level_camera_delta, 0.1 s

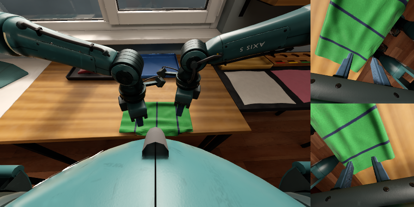R 96 359 262, 1 100 -2, 28 2 96, 42. L -59 358 220, 0 100 1, 28 1 -96, 42. Base. Head 0 52. Camera 432, 0 78 62, 100 0 0

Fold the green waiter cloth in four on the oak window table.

R497500516499515499500 L502500498501485499500
